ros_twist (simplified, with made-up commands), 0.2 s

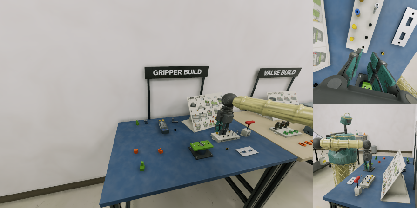R 731 -474 100, -1 1 -100, -98 -17 1, 26. Base. Camera 143 -4 560, 92 -3 -39, -3 -100 0

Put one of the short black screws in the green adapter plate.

twist: {linear: {x: 0.059, y: -0.118, z: -0.064}, angular: {x: 0.00, y: 0.00, z: 0.00}}
gripper: {position: 0.026}
cmd_vel: {linear: {x: 0.000, y: 0.000}, angular: {z: 0.00}}
